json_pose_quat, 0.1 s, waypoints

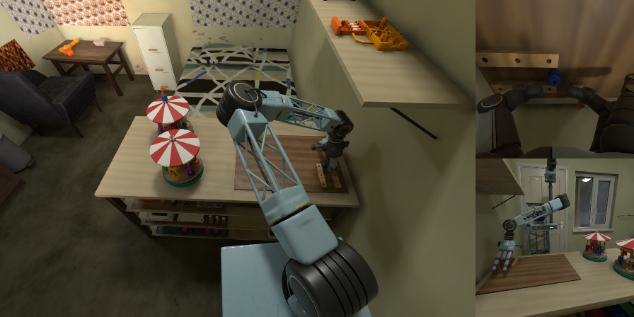R 609 -320 50, 2 -20 -98, 99 -13 4, 39, tips 0 -32 158, 30 124 157, 0 30 160, -30 122 160. Camera 15 197 896, 61 -5 -79, -8 -100 0
{"arm": {"position": [0.609, -0.320, 0.050], "rotation": [0.080, 0.750, 0.654, -0.058], "gripper": 0.039, "thumb": [0.000, -0.032, 0.158], "index": [0.030, 0.124, 0.157], "middle": [0.000, 0.030, 0.160], "ring": [-0.030, 0.122, 0.160]}}

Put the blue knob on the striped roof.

{"arm": {"position": [0.610, -0.319, 0.047], "index": [0.030, 0.123, 0.158], "middle": [0.000, 0.029, 0.160], "ring": [-0.030, 0.126, 0.156]}}
